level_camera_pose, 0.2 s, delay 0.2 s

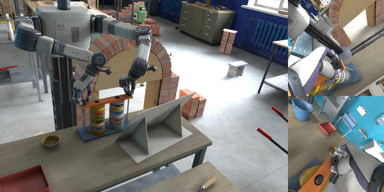R -243 640 1040, 0 100 0, -65 0 -76, 29, tips 15 23 124, 24 67 125, 6 67 125, -10 40 66, -21 39 59. L -21 641 1175, 0 100 0, 52 0 -85, 27, tips 15 -25 124, 24 -67 125, 7 -67 125, -10 -40 64, -21 -39 58. Base. Camera 856, 5 49 87, 100 -10 0
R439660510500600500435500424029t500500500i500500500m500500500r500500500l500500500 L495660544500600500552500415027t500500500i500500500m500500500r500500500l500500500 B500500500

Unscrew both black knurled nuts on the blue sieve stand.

R439660510500600500448500414011t501521495i499490497m500490496r500500496l501500496 L495660544500600500566500424011t501480495i498512497m499509497r500500496l501500496
